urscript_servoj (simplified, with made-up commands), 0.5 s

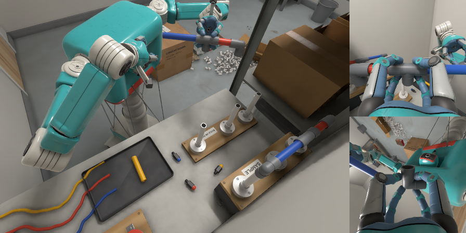R joints 78 73 -21 116 149 -79 -113, 280 -151 1200, -26 79 -56, -96 -26 7, 34, tips 0 -23 122, 25 0 122, 0 24 122, -16 0 120. L joints 79 55 -44 122 -132 19 5, 434 -13 1227, 33 -93 14, -71 -15 69, 33, tips 0 22 121, 22 0 122, 0 -24 121, -25 0 121. Torso joints 353. Base. Camera 606 -535 1580, -26 49 -83, 86 50 3
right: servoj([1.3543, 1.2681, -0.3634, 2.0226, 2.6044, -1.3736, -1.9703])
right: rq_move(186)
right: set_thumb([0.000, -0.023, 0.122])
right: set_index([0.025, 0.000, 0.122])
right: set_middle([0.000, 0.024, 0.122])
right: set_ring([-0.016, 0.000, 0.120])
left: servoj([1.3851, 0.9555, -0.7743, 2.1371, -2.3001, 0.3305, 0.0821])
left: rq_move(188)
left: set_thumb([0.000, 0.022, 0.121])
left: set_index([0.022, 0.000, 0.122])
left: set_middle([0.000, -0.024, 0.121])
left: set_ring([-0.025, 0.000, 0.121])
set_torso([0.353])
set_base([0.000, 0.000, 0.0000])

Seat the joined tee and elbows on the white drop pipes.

right: servoj([1.1392, 0.9376, -0.0944, 2.1885, 2.4280, -1.1271, -2.4743])
right: rq_move(215)
right: set_thumb([0.000, -0.009, 0.115])
right: set_index([0.001, -0.001, 0.110])
right: set_middle([0.003, 0.003, 0.112])
right: set_ring([-0.007, -0.001, 0.116])
left: servoj([1.3851, 0.9557, -0.7739, 2.1379, -2.3011, 0.3311, 0.0826])
left: rq_move(218)
left: set_thumb([0.000, -0.001, 0.108])
left: set_index([-0.016, -0.008, 0.094])
left: set_middle([-0.001, 0.018, 0.087])
left: set_ring([0.016, -0.009, 0.089])
